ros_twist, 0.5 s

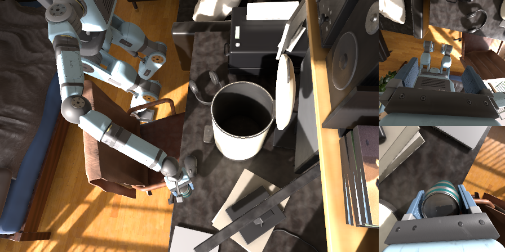R 564 -875 142, 21 -34 -92, -85 -53 0, 64. L 511 0 650, 0 0 -100, 0 -100 0, 94. Camera 754 -1020 1237, -16 37 -92, 99 11 -13

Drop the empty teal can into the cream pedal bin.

right_twist: {linear: {x: 0.072, y: 0.085, z: 0.217}, angular: {x: -0.03, y: -0.02, z: 0.02}}
right_gripper: {position: 0.058}
left_twist: {linear: {x: 0.000, y: 0.000, z: 0.000}, angular: {x: 0.00, y: 0.00, z: 0.00}}
left_gripper: {position: 0.094}
